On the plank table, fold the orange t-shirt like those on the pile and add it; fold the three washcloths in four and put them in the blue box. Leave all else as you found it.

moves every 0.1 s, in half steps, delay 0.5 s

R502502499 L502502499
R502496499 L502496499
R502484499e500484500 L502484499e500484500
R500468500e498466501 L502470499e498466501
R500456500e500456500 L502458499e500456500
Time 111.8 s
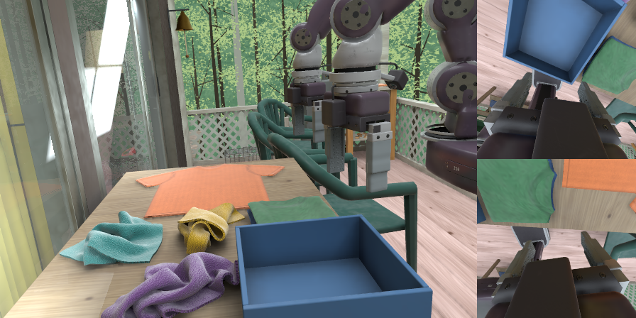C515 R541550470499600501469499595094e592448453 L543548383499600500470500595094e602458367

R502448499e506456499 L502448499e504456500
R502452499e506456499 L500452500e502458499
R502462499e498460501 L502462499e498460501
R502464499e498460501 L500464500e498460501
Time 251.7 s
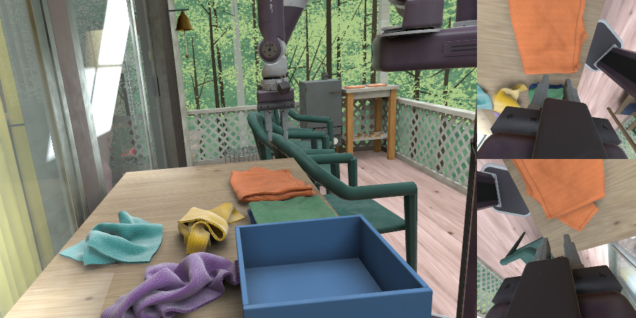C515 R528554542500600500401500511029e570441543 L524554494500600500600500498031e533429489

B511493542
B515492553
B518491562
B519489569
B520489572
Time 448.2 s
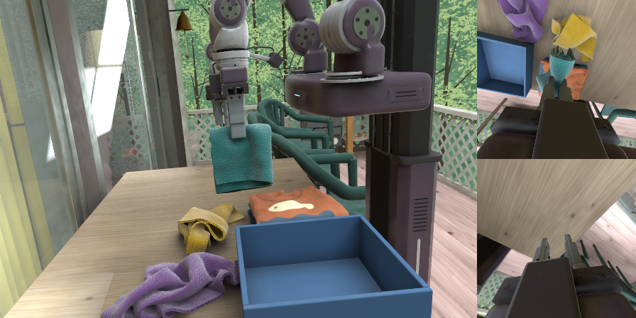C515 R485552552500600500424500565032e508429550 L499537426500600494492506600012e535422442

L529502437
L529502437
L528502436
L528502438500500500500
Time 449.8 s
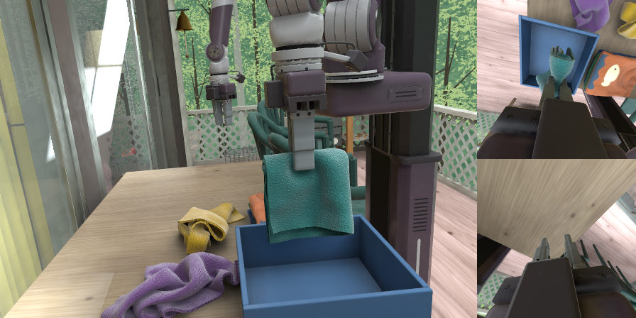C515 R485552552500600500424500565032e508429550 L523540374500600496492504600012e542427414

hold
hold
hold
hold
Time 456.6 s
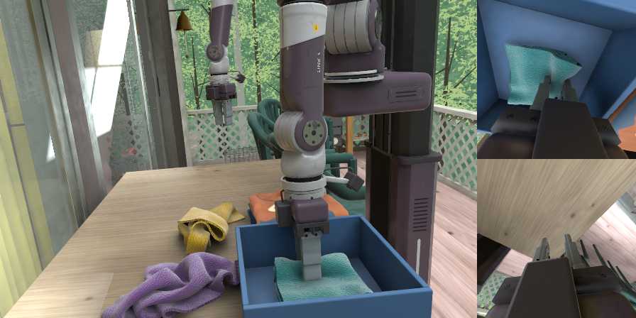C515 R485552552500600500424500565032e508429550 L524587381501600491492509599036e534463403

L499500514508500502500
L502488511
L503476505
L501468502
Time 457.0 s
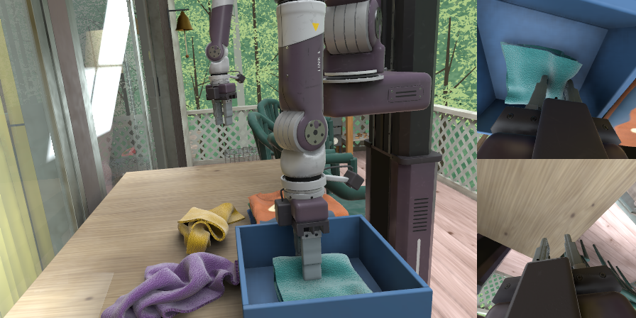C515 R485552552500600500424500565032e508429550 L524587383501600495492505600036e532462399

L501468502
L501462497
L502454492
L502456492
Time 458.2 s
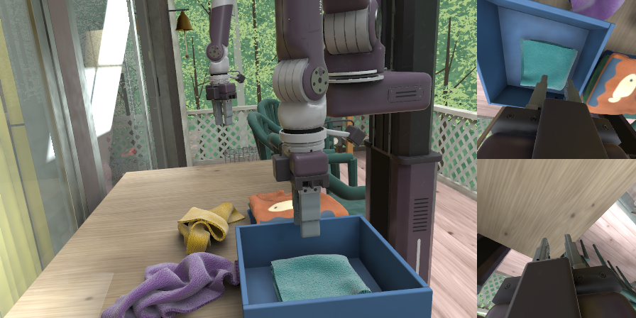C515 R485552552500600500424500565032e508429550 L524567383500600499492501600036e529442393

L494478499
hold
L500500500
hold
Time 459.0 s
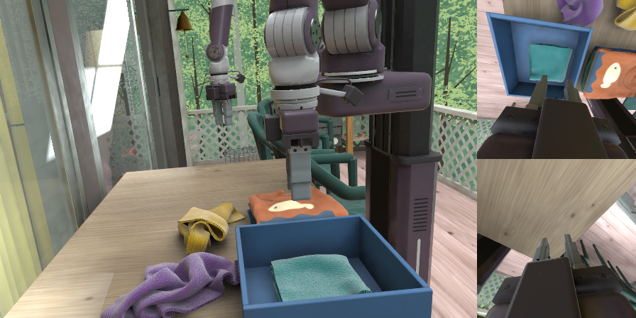C515 R485552552500600500424500565032e508429550 L522552382500600500500500600036e534430402

R496506470501464494500 L478500533502528499500
R494506468501464494500 L478500533500528500500
R494506468501464494503 L476500534500528500500
R494506471501466494500 L476498534503528501500
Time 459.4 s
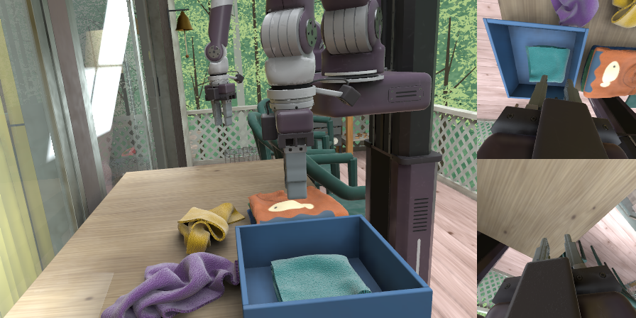C515 R484552550502600501419501558032e508429549 L520552384500600500507500600036e533430403

R494506471501466494500 L478500533503530501500
R496506470501466494500 L479500534502530499500
R496506470502466496500 L478500533502528499500
R496508470501464494500 L478498533503528501500
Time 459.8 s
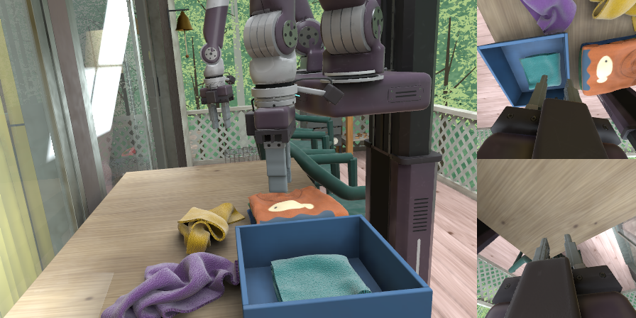C515 R483553543506600503406504535033e506431543 L515552391501600500528500596036e528429408

R494506468500464496500 L478498533501528502500
R496506470500466496500 L478500533500528500500
R496506470501466494500 L478500533502528499500
R496506470501466494500 L478500533503528501500
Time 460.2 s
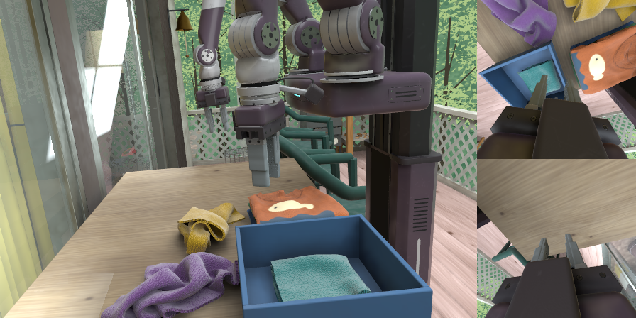C515 R482554536508599507401508509035e504433537 L509551399502600501549498587036e524428412

R496506470501466494500 L478500533503528501500
R496506470502466496500 L478500533502528499500
R496506470502466496500 L478500533500528500500
R494506468501466494500 L478500533501528502500
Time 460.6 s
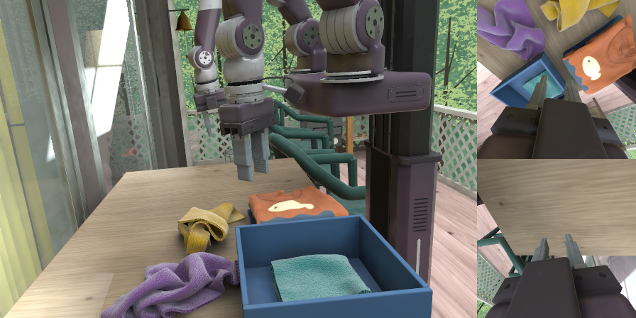C515 R480555529510599511402512483035e502435531 L504551406503600501566498575036e520428418

R496506470501466494500 L479498534503528501500
R496508470501466494500 L478498533502528499500
R496506470501466494500 L478500533502528499500
R494506468501466494500 L478500533503528501500
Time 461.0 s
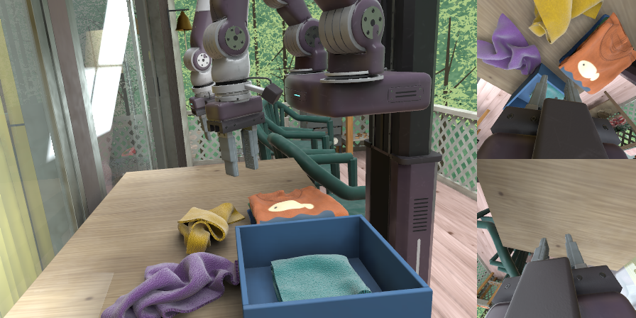C515 R479556522510598516411516458035e501437525 L499551413504600501581497559036e517428423

R494506468501464494500 L478500533503528501500
R496506470501464494500 L478500533502530499500
R496506470500466496500 L478498533500528500500
R496506470500466496500 L479498534501528502500
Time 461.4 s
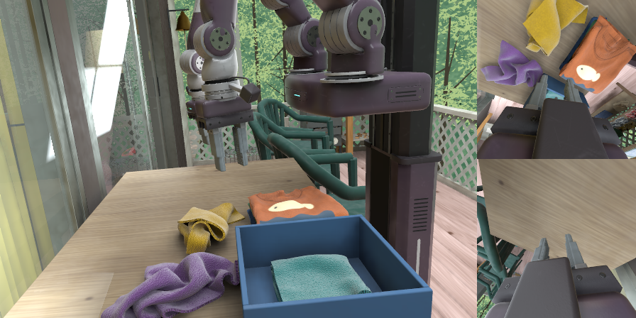C515 R478558516510597520425521437035e501439519 L494550420504600500591496540036e514428428

R495506473501470494500 L479500531503526501500
R498504485501482497500 L489502516502514499500
L498502504500504500500
L501500502
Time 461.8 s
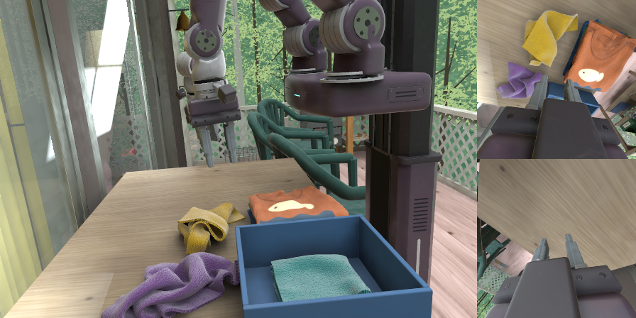C515 R476558509508597524446525420035e501442513 L489550427505600500598495519036e511428434

hold
hold
hold
B501503500
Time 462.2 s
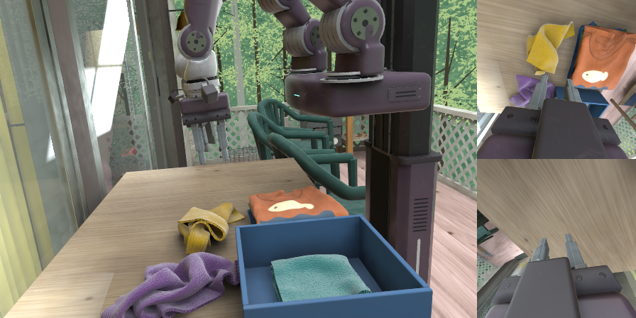C515 R475559504506596526462527412035e501444509 L485550432506600500600494505036e509429438

B503513500
B505525500
B507537500
B509546500
B511555500
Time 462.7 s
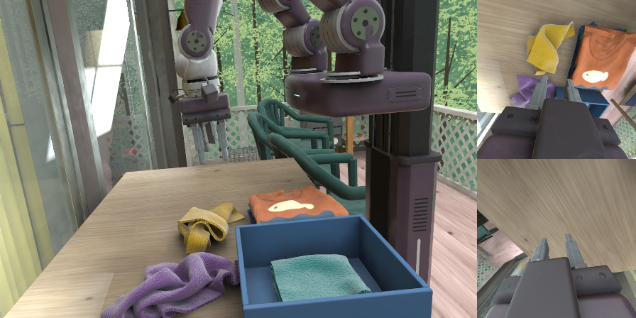C515 R475559504506596526462527412035e502444509 L485549432505600500600495505036e509429438

B512559500
B512561500
B512561500
B512558500
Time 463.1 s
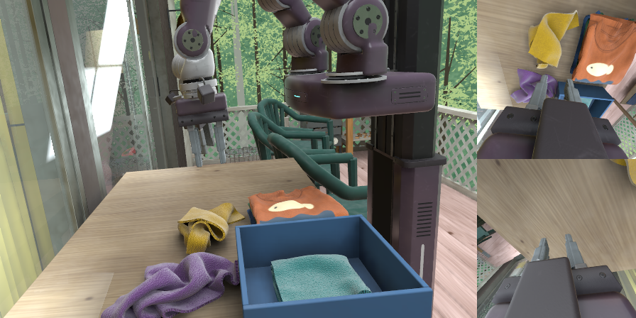C515 R474559494506596526461526412035e500444499 L484549423505600500600495505036e508429428

B511553501
B509545501
R502502503 B507534500
B504522500
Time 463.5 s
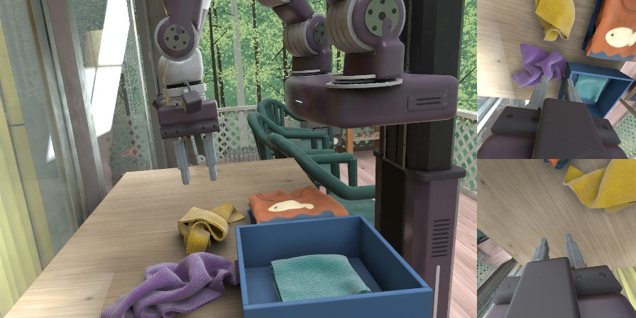C515 R471559468506596526461526412035e497444473 L481549397505600500600495505036e505429403

B502510500
hold
hold
hold
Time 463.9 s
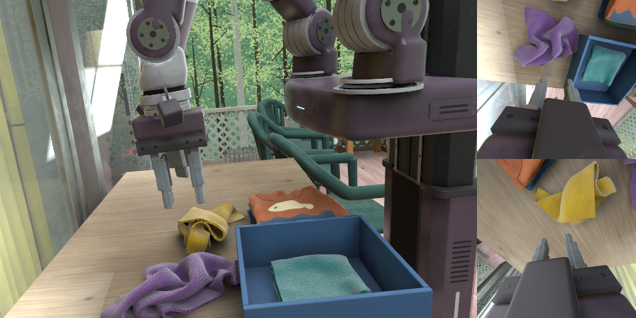C515 R468559444506596526462527412035e495444450 L478550372505600500600495505036e502429379

hold
R503512489503498498500
R504524483509496495500
R504530479510494494500
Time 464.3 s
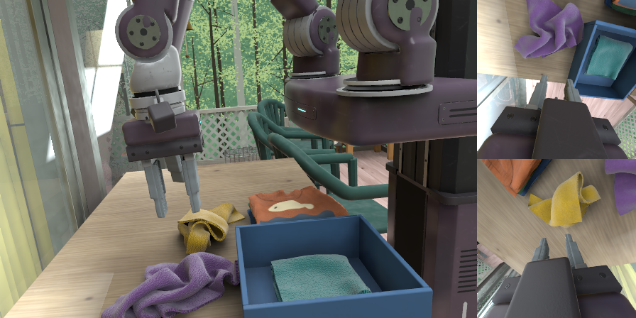C515 R468559439506596526462527412035e494444444 L477549367505600500600495505036e502429373

R504530476510494494500
R505528478509494495500
R504528479507494493500
R504530479507494493500
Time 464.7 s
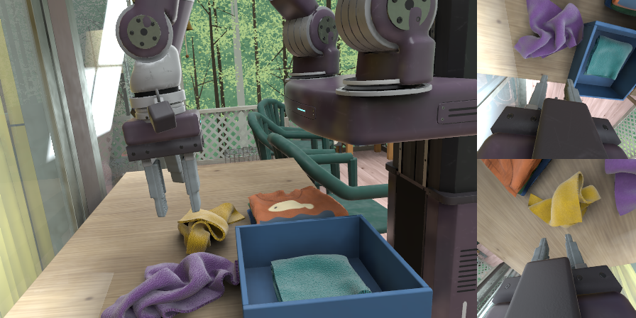C515 R468560438507596527462528412035e493445443 L477549367505600500600495505036e502429373

R505528481509496495500
R504518488505498497500
hold
hold
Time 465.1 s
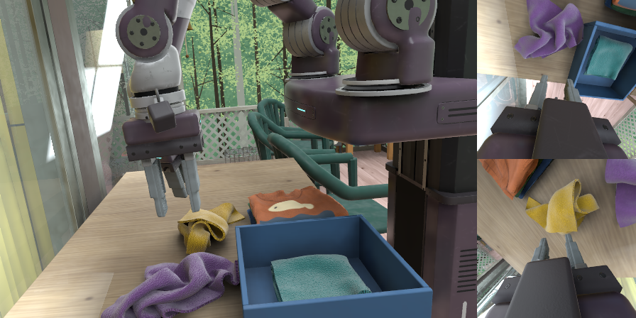C515 R469566433510593535468536413035e492454436 L477549367505600500600495505036e502429373

hold
R498510501
R498520501498504501500
R498524501
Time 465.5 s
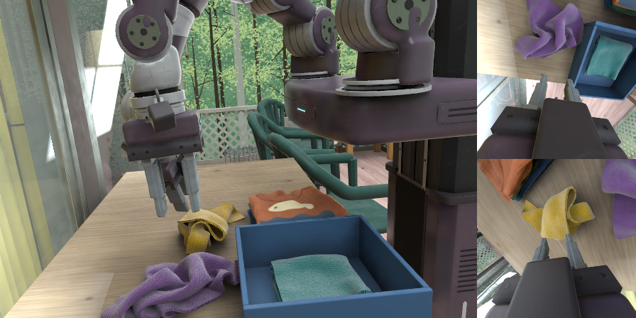C515 R469572429513590541472543414035e491462431 L477549367505600500600495505036e502429373

R498524501500504500500
R500524500500504500500
R500524500498504501500
R498522501
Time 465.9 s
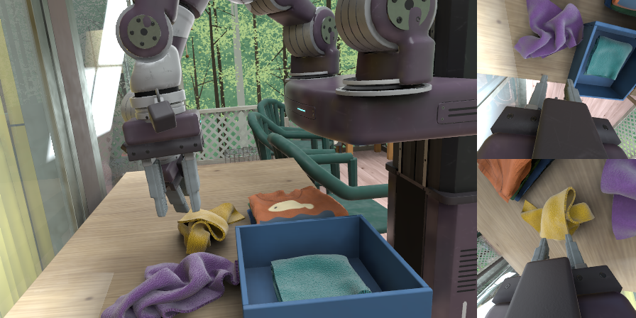C515 R469572429513590540472543414035e491463431 L477549367505600500600495505036e502429373

R502520503
R502518503
R502518503
R503512505
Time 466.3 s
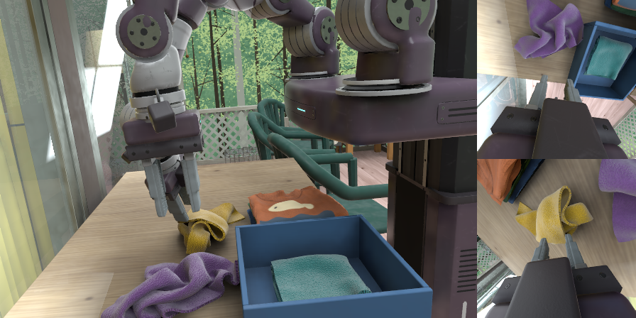C515 R468577429515591540469542415035e489467431 L477549367505600500600495505036e502429373

R504504507
R504500510
R504500510
hold
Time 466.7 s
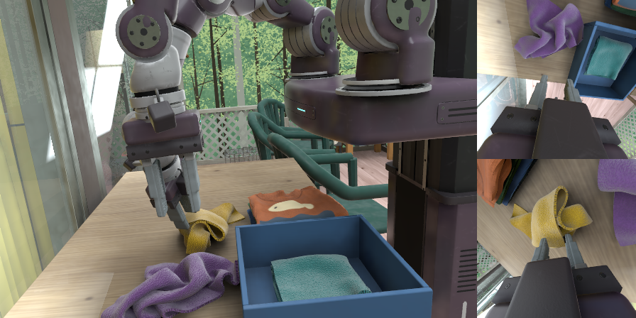C515 R468582430515591539468542415035e488470431 L477549367505600500600495505036e502429373

hold
hold
R503502505506500499500
R502504508511500498503
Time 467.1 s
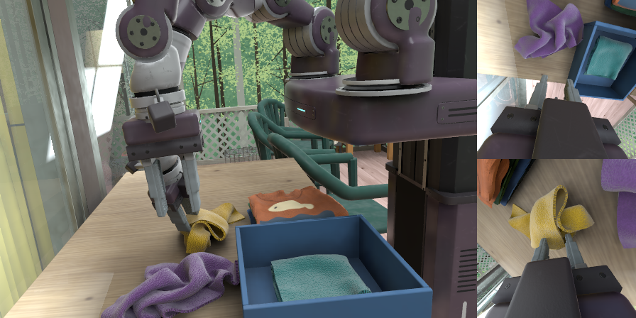C515 R469583431515591539468542415035e488471431 L477549367505600500600495505036e502429373

R501506509511500498500
R500504507510500496500
R501504506511500495500
R502504508511500495500e492514486 Le500500500
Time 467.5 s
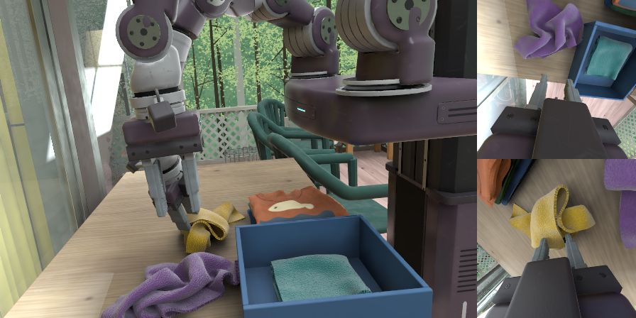C515 R469583432515591539468542415035e488471431 L477549367505600500600495505036e502429373

hold
hold
hold
hold
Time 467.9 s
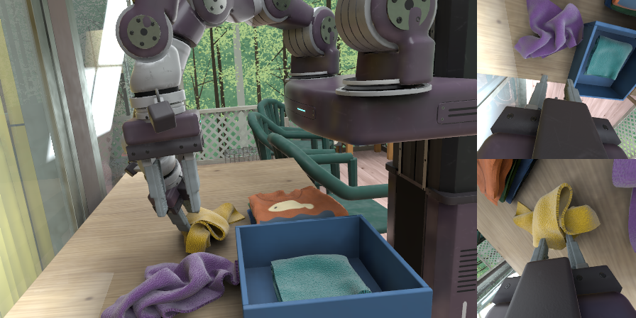C515 R469584433517587547469550419038e487474430 L477549367505600500600495505036e502429373

R500502500500500500493
R499504498498500501490
R501504497498500501495
R502502499498500501490
R502502499498500501494
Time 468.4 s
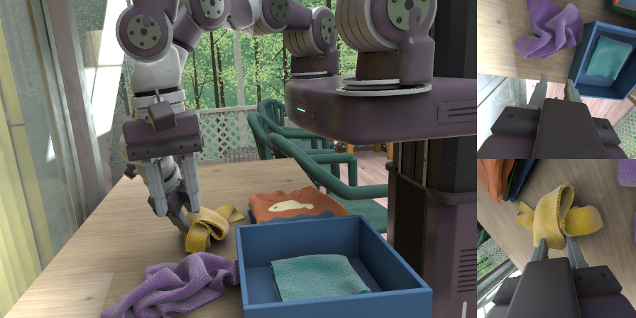C515 R469584434518585550470553421038e486476428 L477549367505600500600495505036e502429373

R499502498498500501497
R499504498
R501504497498500501494
hold
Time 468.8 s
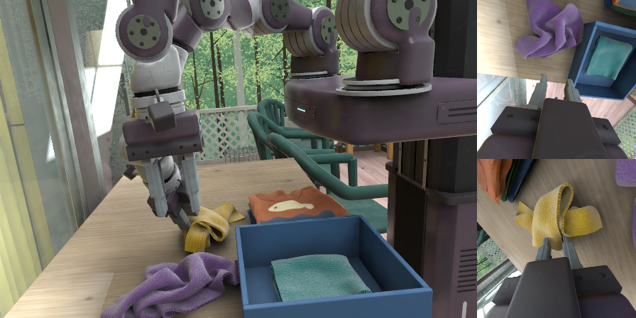C515 R469584433518585549470553420018e486476428 L477549367505600500600495505036e502429373

R501502497498500501497
hold
R499504498
hold
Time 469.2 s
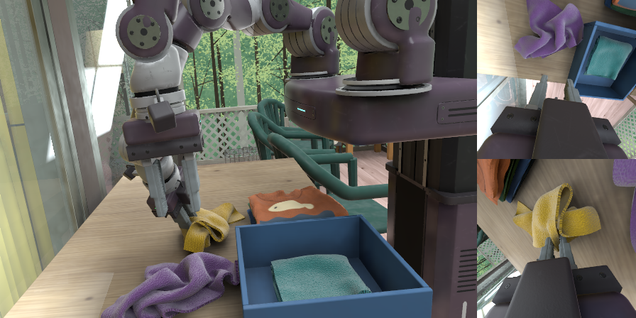C515 R469585433518586549470552420009e486476428 L477549367505600500600495505036e502429373

R502502499498500501500
R502502499498500501490
hold
hold
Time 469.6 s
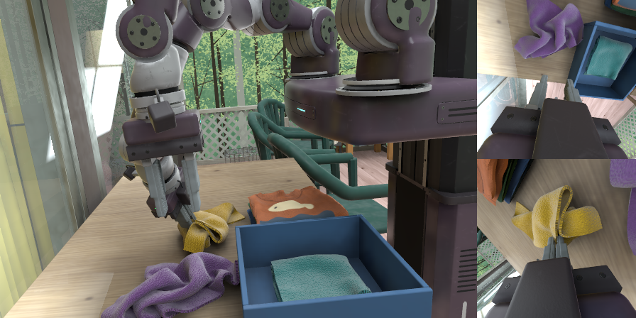C515 R468585432517586548470551419006e486476428 L477549367505600500600495505036e502429373

hold
hold
R503490505491504505500 L502506511
R505478511481508512500 L501510521500502500500
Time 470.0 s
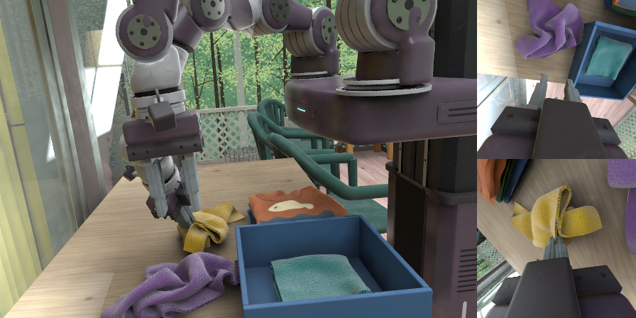C515 R468585432517586547469550419004e486477428 L477549367505600500600495505036e502429373

R506472513477510512500 L500512526500504500500
R504474514479512511500 L500512526
R505482516482514509500 L497514533502504499500
R505492520485518507500 L496518540501508497500
R506496522484522505500 L497520544500508496500
R506496522484522505500 L496522547499508494500
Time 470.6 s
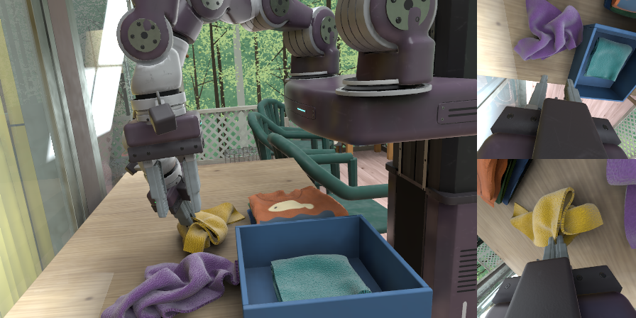C515 R469583433514590541465544417004e486470430 L477551369505600500600495504036e501429375

R506494522484522505500 L496522547500508496500
R506494522484522505500 L497520544500508496500
R508496521486522504500 L497520544500508496500
R509498518486520504500 L497520544500508496500
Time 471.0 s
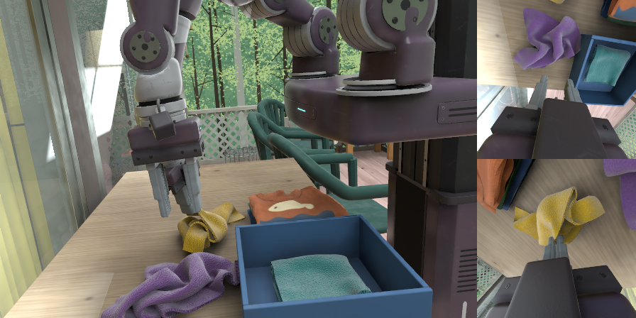C515 R469579436512596527454529416004e486460437 L477554376507600500600493500036e498432379

R505498516488518503500 L496522543501506497500
R507500515488518500500 L495526541503504498500
R507500512490518499500 L496526540505504497500
R506502510490516499500 L496526540504504495500
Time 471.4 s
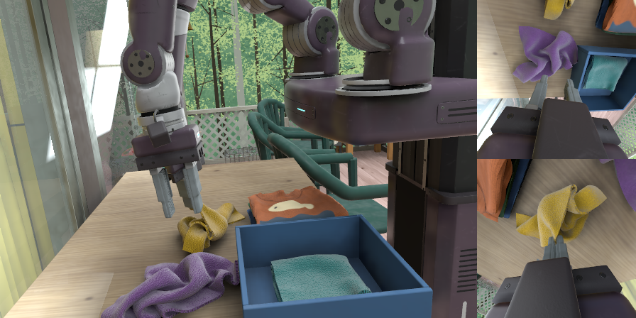C515 R470577441511599513439517422004e484455445 L475558386511599498599489494036e493436387

R505502511490516499500 L497526537502502496500
R505500511490518499500 L497526537503502498500
R506500510490518499500 L498526539505504497500
R506502510490516499500 L496526540504504495500
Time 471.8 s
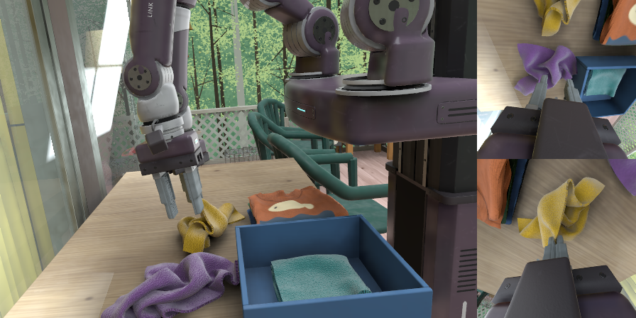C515 R472577445511599502429509431004e483453451 L474563396514599498598486490036e490441394

R506502510490516499500 L496526540504504495500
R504500510491516501500 L496522535
R504500507494510501500 L499514522
L501506506502500499500
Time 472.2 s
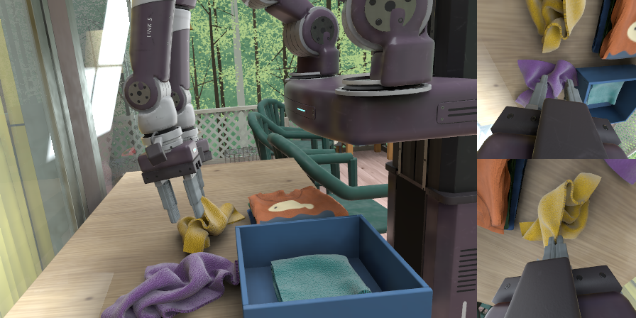C515 R472577447511599494421505440004e482452456 L473568404517599499598483487036e487447400

hold
hold
hold
L503500501
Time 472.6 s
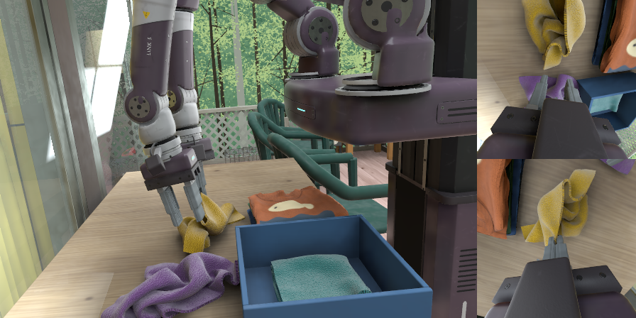C515 R473577450510598486414502449004e483452462 L472574413521598501597480484036e485453405

hold
L503500501
hold
hold
